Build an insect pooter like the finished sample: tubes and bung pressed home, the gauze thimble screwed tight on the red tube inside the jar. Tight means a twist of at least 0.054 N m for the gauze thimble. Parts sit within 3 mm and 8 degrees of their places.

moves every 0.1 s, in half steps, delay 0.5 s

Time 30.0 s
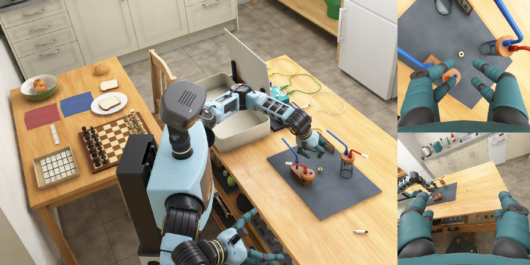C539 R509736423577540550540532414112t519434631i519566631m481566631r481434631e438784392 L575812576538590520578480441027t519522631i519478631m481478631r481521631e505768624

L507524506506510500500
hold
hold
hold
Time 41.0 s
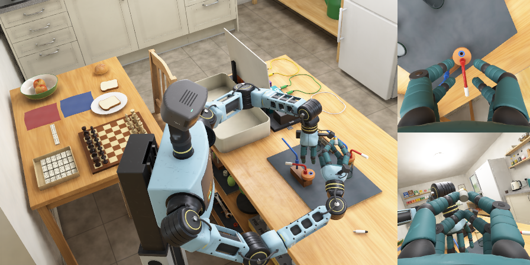C539 R581768537514459590594534501009t519487630i519512631m481505630r481495630e502801460 L567813569500600498470498405030t519523631i519477631m481477631r481524631e511768620

hold
hold
L501500498t500512500i500488500m500488500r500511500
L501506498
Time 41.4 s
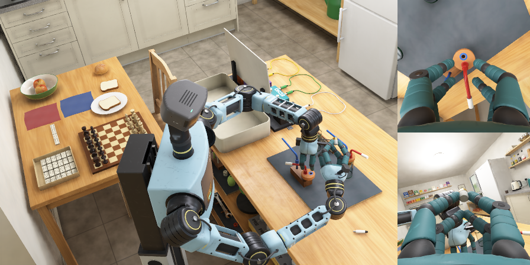C539 R581768537514459590594533501009t519487630i519512631m481505630r481495630e502801460 L567818569500600500468500405030t519523631i519477631m481477631r481524631e511769620

L501524498500498500500r500510500
L499540498
L499554498
L499558498
L499550498
L497538497
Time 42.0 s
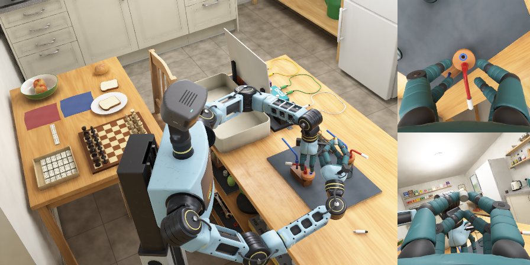C539 R581768537514459590594533501009t519487630i519512631m481505630r481495630e502801460 L567819569500600500469500405048t519533631i519468631m481468631r481532631e511769620

L496522499
hold
hold
hold
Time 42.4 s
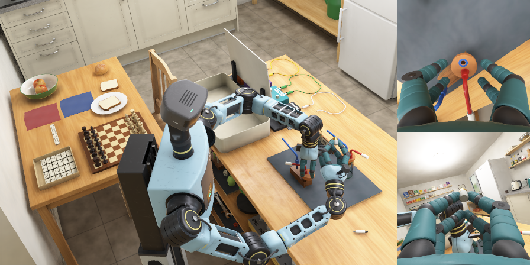C539 R581768537514459590594534501009t519487630i519512631m481505630r481495630e502801460 L568828569499600500469500405053t519535631i519465631m481465631r481534631e510772619

Lt500494500i500506500m500506500r500494500
Lt500496500m500506499r500494499
Lt500482496i500528493m500528492r500472492
Lt500496500i500505500m500505500r500495500
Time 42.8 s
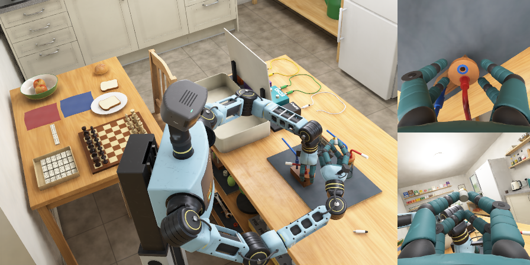C539 R581768537514459590594533501009t519487630i519512631m481505630r481495630e502801460 L567832569500600500469500405053t519535631i519465631m481465631r481534631e510773619

Lt500500501i500498501m500498501r500501501
Lt500485497i500524492m500524493r500474492
Lt500469486i500546473m500546474r500453473
Lt499461478i500555458m500554459r500445458
L499496498t499466483i500550466m500549466r500450465
